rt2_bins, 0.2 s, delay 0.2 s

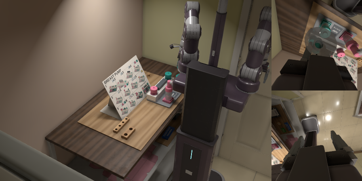R 289 -199 1140, 0 0 -100, 0 -100 0, 94. L 285 345 1086, 4 19 -98, -97 -24 -9, 32. Base. Camera -1554 -422 2250, 69 43 -58, 53 -85 0

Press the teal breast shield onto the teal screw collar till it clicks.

0 128 128 128 128 128 128 0 122 123 119 132 134 112 194 128 128 128
